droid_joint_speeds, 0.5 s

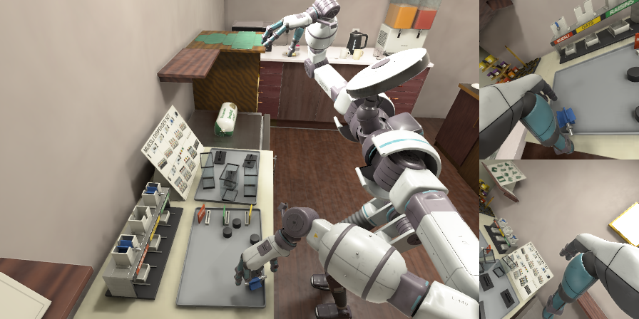R joints 131 74 -34 128 -84 92 -155, 462 -306 567, 48 -1 -88, 78 46 42, 119, tips 21 -14 152, 30 130 154, 6 130 155. L joints 127 97 -104 139 50 -75 74, 514 451 69, 0 0 -100, -90 -44 0, 70, tips 21 3 153, 21 -120 154, 9 -54 93. Torso joints 424. Base. Camera 535 927 867, 6 -80 -59, -100 -8 1

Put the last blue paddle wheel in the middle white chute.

[0.00, 0.00, 0.00, 0.00, 0.00, 0.00, 0.00, 0.00, 0.000, 0.000, 0.000, 0.000, 0.000, 0.000, 0.000, 0.000, 0.000, -0.10, -0.02, -0.07, 0.00, -0.15, 0.09, 0.09, 0.54, 0.000, -0.023, 0.000, 0.001, 0.025, 0.000, 0.000, 0.000, 0.000, 0.000, 0.000, 0.000, 0.000]
